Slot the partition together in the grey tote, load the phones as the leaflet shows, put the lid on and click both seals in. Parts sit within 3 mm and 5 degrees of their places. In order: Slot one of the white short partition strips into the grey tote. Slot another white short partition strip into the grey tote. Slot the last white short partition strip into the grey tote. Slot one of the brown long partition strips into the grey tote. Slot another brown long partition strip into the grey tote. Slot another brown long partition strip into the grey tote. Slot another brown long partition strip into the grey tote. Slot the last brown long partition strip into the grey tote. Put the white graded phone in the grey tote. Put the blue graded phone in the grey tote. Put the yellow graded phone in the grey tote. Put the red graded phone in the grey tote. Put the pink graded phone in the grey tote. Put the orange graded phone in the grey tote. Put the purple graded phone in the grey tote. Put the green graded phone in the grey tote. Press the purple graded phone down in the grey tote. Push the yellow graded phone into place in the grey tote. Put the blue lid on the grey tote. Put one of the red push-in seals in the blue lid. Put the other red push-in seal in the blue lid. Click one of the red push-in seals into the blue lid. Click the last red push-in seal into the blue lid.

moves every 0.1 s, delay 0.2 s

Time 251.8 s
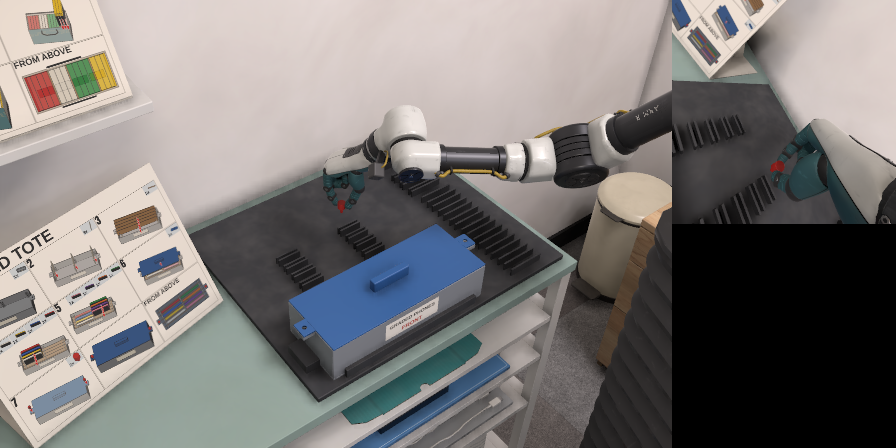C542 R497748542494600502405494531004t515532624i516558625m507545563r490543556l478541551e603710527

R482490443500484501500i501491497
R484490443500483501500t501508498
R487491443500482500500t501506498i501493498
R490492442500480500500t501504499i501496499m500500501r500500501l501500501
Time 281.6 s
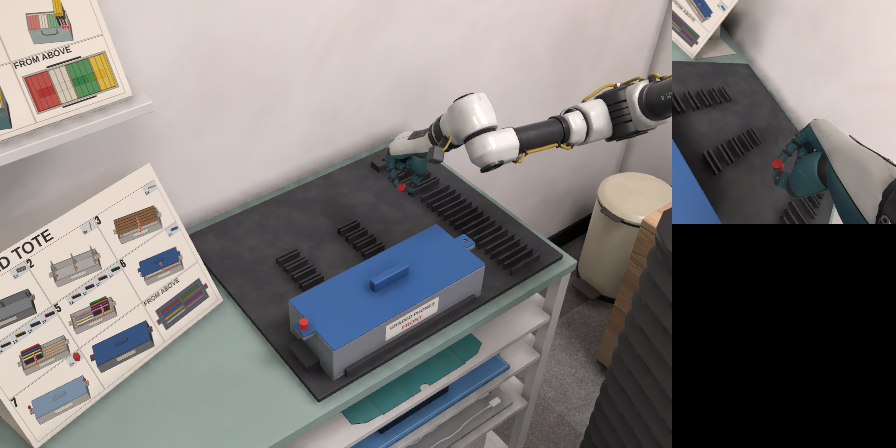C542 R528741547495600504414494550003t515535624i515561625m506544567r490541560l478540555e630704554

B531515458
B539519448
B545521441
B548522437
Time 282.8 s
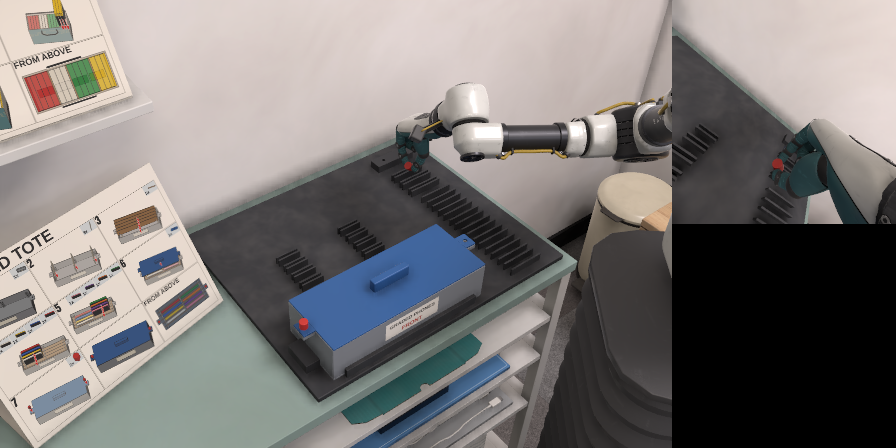C542 R533741565497600505437494577003t515535624i515561625m506544567r490541560l478540555e632703536

hold
hold
hold
hold
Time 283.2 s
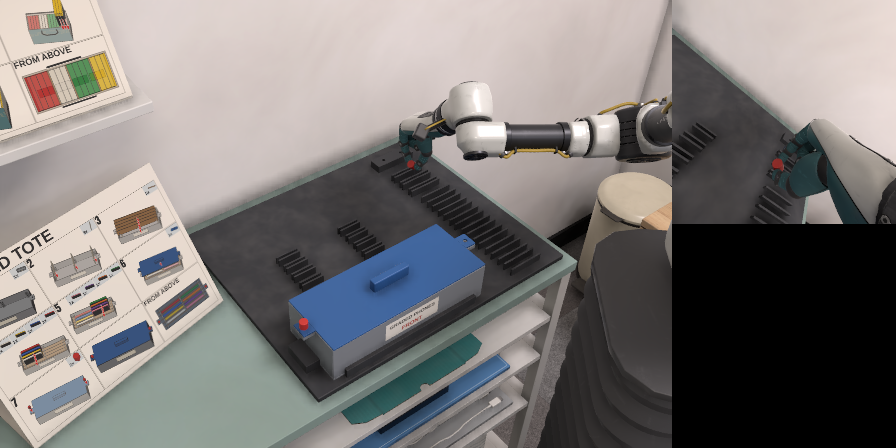C542 R535741566496600505437494577003t515535624i515561625m506544567r490541560l478540555e632704536

hold
hold
hold
hold
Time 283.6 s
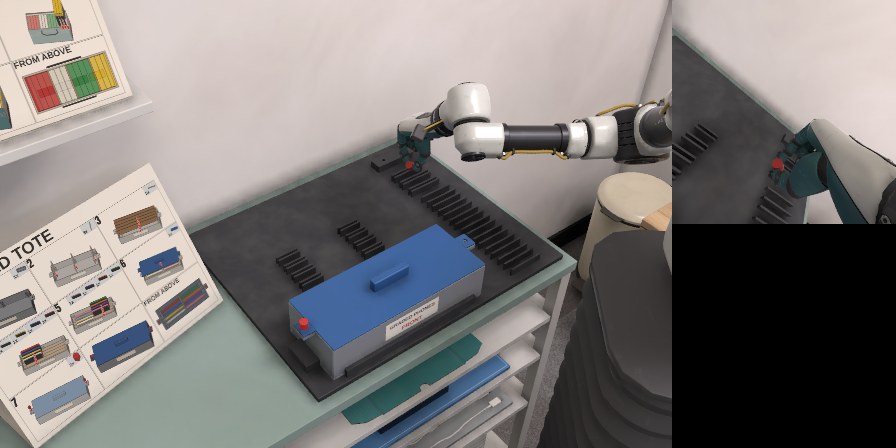C542 R534741565497600505437494577003t515535624i515561625m506544567r490541560l478540555e632704535

R492500503498502504500
R484502507496503508500
R478505511495505511500
R476506512495505512500
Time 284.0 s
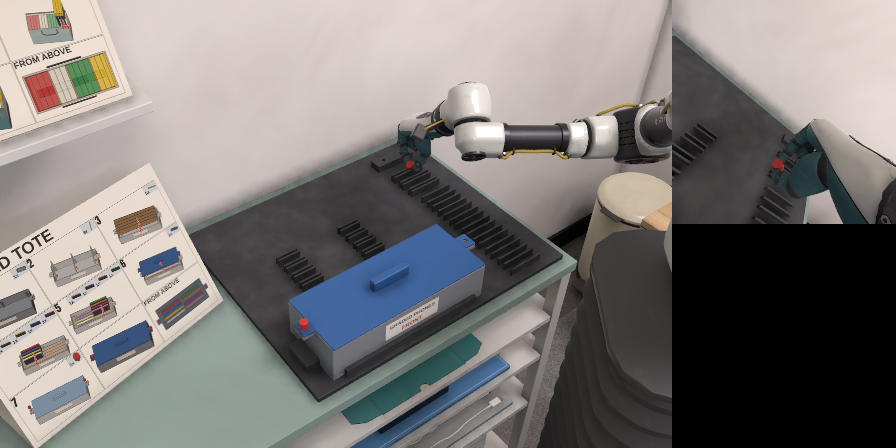C542 R533741565495600505438493578003t515535624i515561625m506544567r490541560l478540555e631704535

R476507512494506513500
R476507512493506514500
R477508512493506514500t501504499i500494498
R478509512494506513500t501505499i501494498
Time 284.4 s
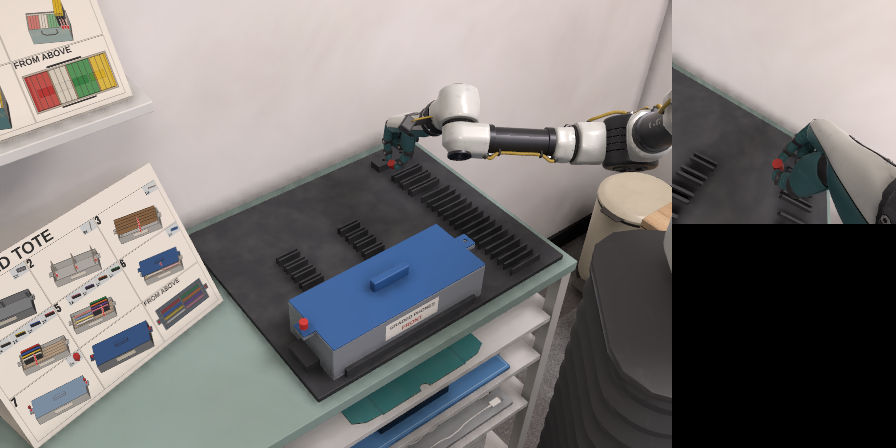C542 R524743570480598498444491582003t515535624i515561625m506544567r490541560l478540555e626707533

R482508510495505511500t501506499i501493498m500500499r500500499l501500499
R486507507496504509500t501509497i501491497m500500498r500501498
R492503504497502506500m500500497l500501498
Rt501505499i501496499m500501498
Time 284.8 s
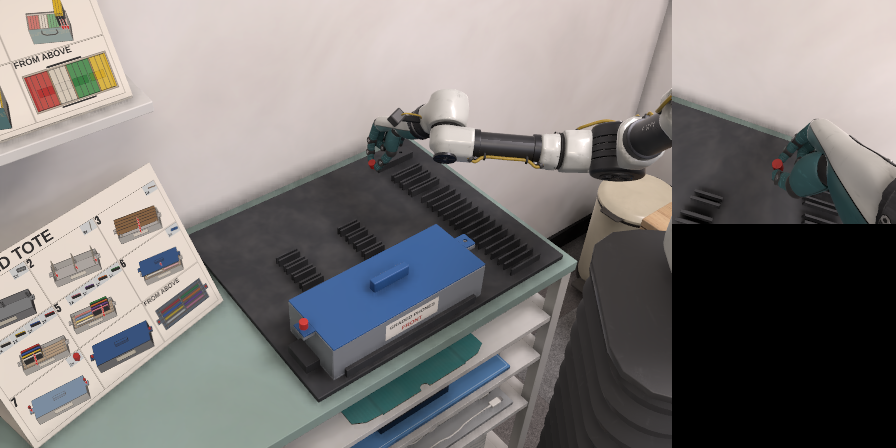C542 R515747575464593491452490587003t515534625i516560625m506544567r490541560l478540554e621709530

Rt501504499m500501500
Rt501506499i501495499m500500501r500500501l501500501
hold
Rt500505499i500495499m500500501
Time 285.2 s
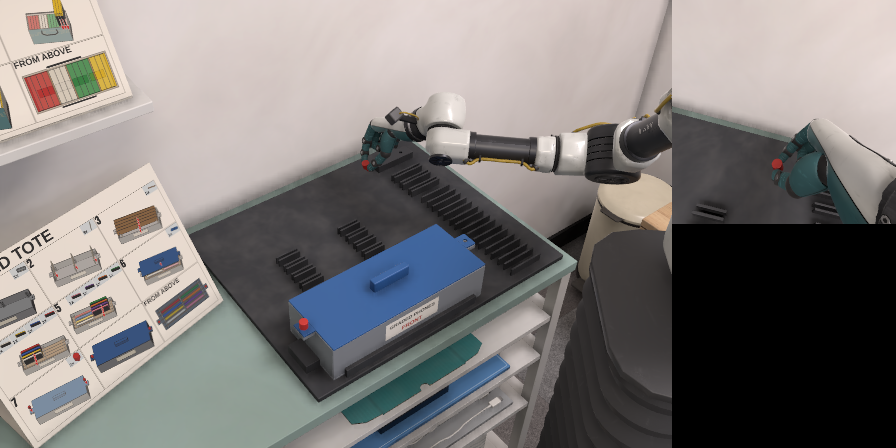C542 R512748576459591489454490588003t515534625i516561625m506545565r490542558l478541553e619710529

R499499499500501500500t500504499i500496499m500500501r500499501l500499501
R495502502499502503500m500500502
R491506504497503506500
R488510506495504509500t500503499i500497499m500500502r500500501
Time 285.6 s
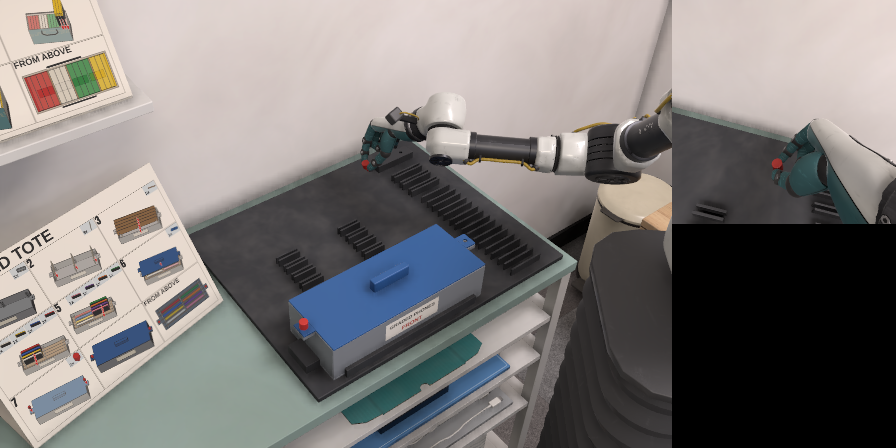C542 R512748576459591490455489588003t515535625i515561626m506544566r490542559l479541554e619710529

R486513506494504510500t500502499l501500501
R485515505493505511500i500498499m500500502r500500502l501500502
R486516504493505511500m500500502
R487517502493505511500t500505499i500496499
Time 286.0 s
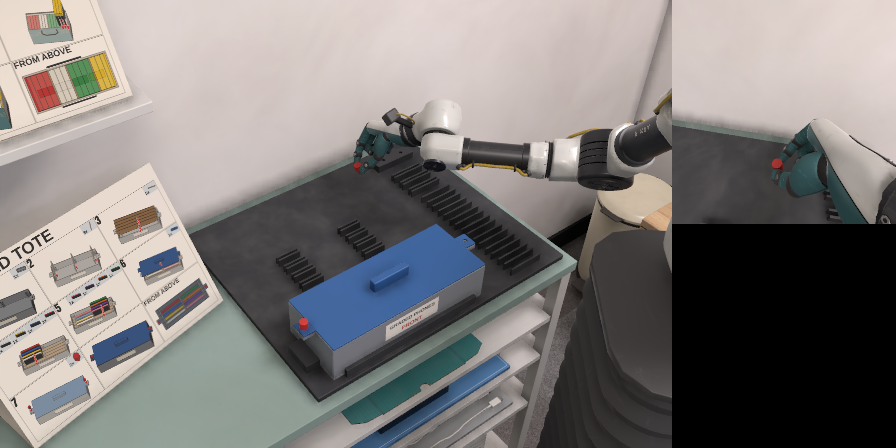C542 R508752578450585486460491591003t515534625i515561625m506544568r490541560l479540555e615711526

R489517502494505511500t500507498i501493498m500500499
R492515501495504509500m500500497r500500498l500500498
R496511501496503507500r500500497
R499505500498502504500t501505499m500500498l500500498
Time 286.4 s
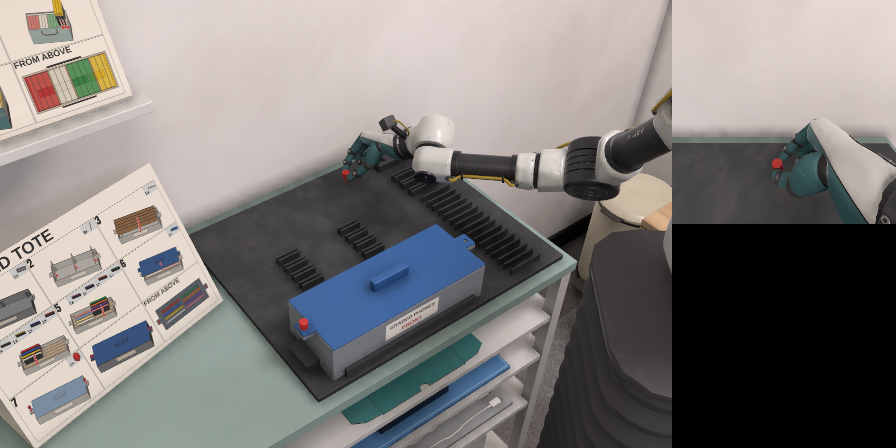C542 R502759579437576482467494594003t515535624i515561625m507544570r490541562l479540556e609713522

Rr500501498l500501498
hold
R501498498i501495499
Ri501496499
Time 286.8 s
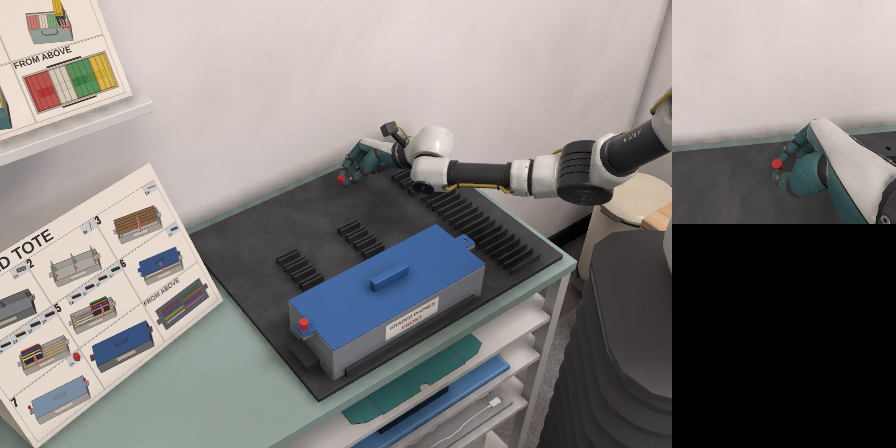C542 R500762580432571482470495595003t515535625i516560625m507544567r490542559l478541553e606713520

R501501498t500505499i500497499r500499501l500499501
R501506498m500500501
R501510498
R502512498t501504499r500500501l501500501
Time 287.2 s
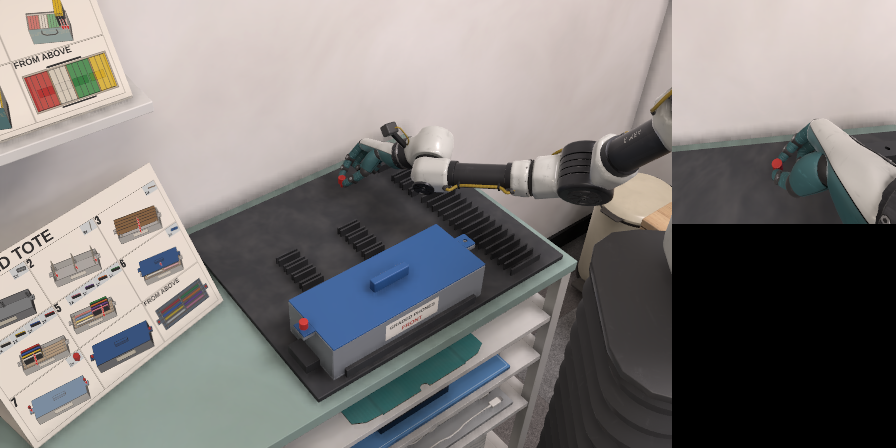C542 R500763580432571482470495595003t515535625i516561625m507544567r490542559l478540553e606714520

R502510498
R502508498
R501505499m500500501
R501504499
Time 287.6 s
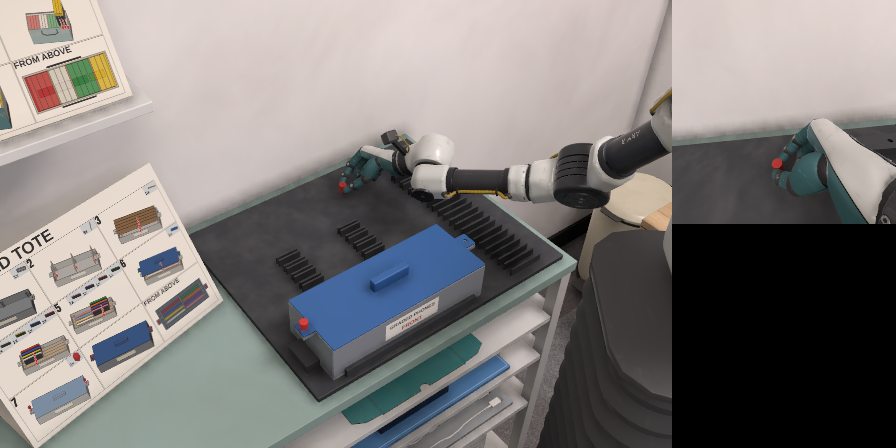C542 R501767579432571482470496595003t515535625i515561625m507544567r490541560l479540554e604714519

R500501499499500500500t500503499
R501500498
hold
hold
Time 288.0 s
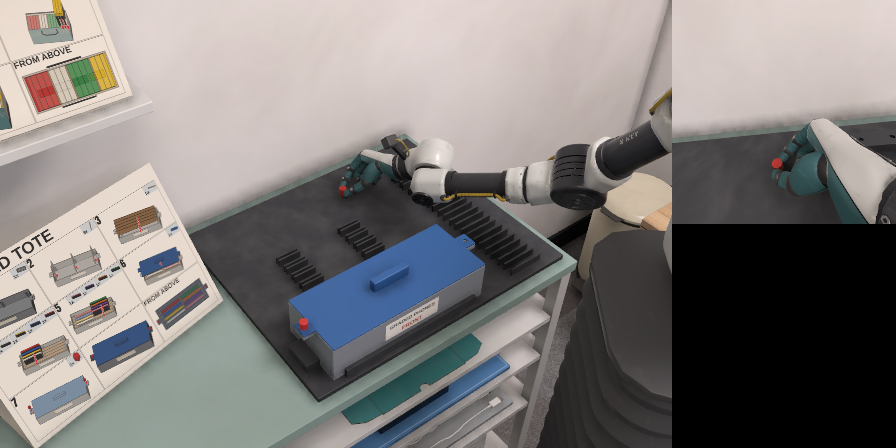C542 R501769579432571481470496595003t515535625i515561625m507544568r490541560l479540555e603714518

hold
hold
hold
Rt500502499i500498499
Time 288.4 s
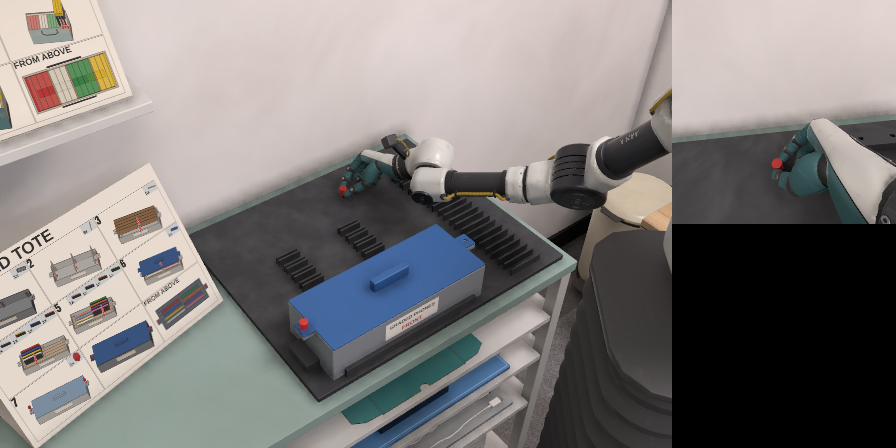C542 R501769579432571481470496595003t515535625i515561625m507544568r490541560l479540555e603714518

Rt500499500i500500501
Rt500498500i500502500
Rt500496500i500504500
Rt500490500i500508500m500500502r500500501l500500501
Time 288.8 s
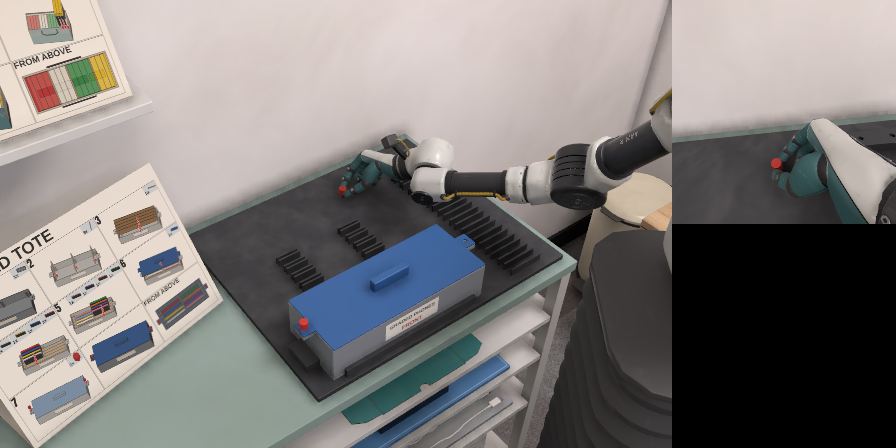C542 R501770579432571481470496595004t515534624i515562626m507544568r490541560l479540555e603714518

Ri500506500r500500502l500500502
Rm500500502l500500503
Rt500498500m499500502r500500502l500500502
Rm499500502r500500502l500500502
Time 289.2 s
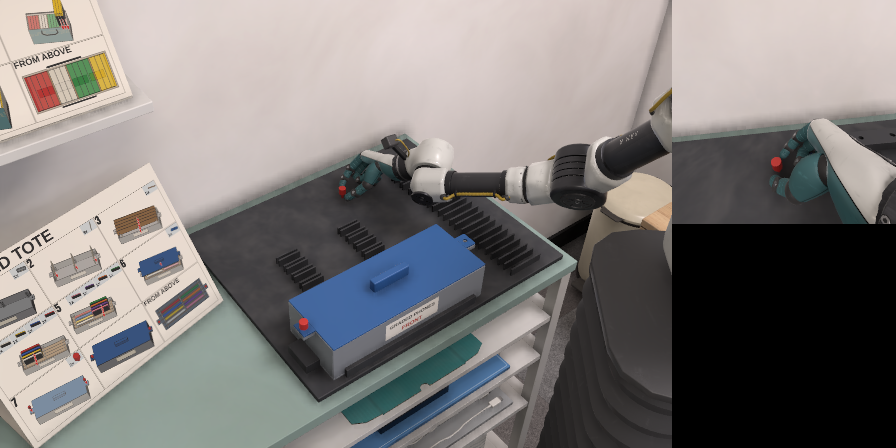C542 R501770579432571481470497595016t515525625i516569625m507544570r490541562l479540556e603714518

Rm500500502
Rm500500502r499500502
Ri499500500m500500502l500499501
hold
Rm500500501r500499501
